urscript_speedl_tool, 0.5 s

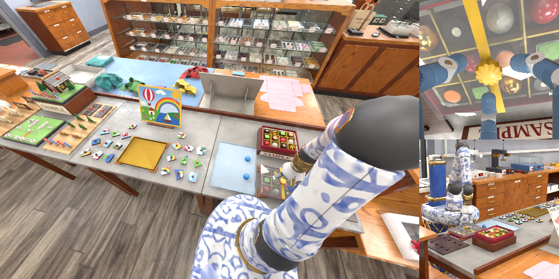R 361 663 253, 4 100 0, -55 2 83, 51, tips 0 -34 147, 29 17 147, -29 16 147. Base. Camera 713, 0 80 61, 100 0 0

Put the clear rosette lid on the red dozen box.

speedl(in_tool([-0.046, -0.056, -0.140, -0.02, 0.05, 0.00]), a=5)
rq_move(146)
set_thumb([0.000, 0.002, 0.000])
set_index([-0.005, -0.003, 0.000])
set_middle([0.002, -0.001, 0.000])
set_base([0.000, 0.000, 0.000])
